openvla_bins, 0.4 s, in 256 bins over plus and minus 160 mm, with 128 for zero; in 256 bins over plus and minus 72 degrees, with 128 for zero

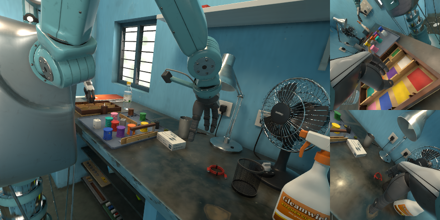R 104 64 485, -13 96 25, 60 -13 79, 96, tips 15 -12 123, 21 106 124, 4 106 125. L -534 -65 1194, -8 96 26, -72 -24 65, 26, tips 15 -26 124, 21 -67 125, 4 -68 125. Base. Camera 376, 13 -96 -25

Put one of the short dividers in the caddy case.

128 128 128 128 128 128 255 128 128 128 128 128 128 128 128 128 174 105 98 131 103 122 70 128 128 128 128 128 128 128 128 128 128 128 128
